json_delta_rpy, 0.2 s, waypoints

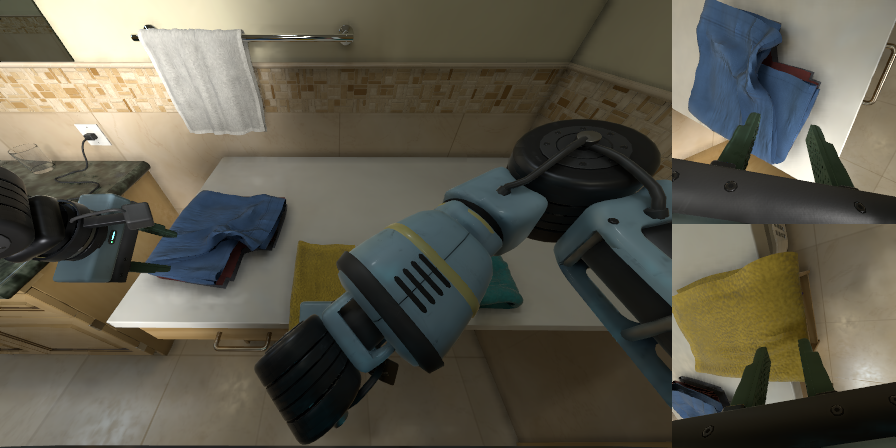R 350 24 839, 44 0 -90, -90 0 -44, 31. L 451 300 947, 48 -8 -88, -88 0 -48, 49. Base. Head 0 46. Camera 212 0 1258, 70 0 -72, 0 -100 0

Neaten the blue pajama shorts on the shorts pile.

{"right": {"position": {"x": 0.7, "y": -6.8, "z": 14.6}, "rotation": {"roll": 0.0, "pitch": 0.2, "yaw": -0.3}, "grip": 0.45}, "left": {"position": {"x": -0.6, "y": 0.0, "z": 0.6}}, "base": {"forward": 0.3, "left": -0.1, "turn_left": 0.0}}
